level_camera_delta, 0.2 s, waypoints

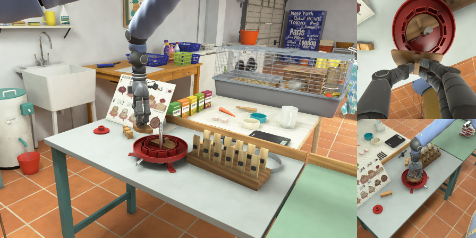R -152 425 1141, 1 100 0, 44 -1 -90, 8, tips 0 -16 176, 15 16 177, -15 15 178. Base. Camera 1415, 1 34 94, 100 -4 0

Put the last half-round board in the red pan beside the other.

R538490483500463500492t500518492i500488495m500486494
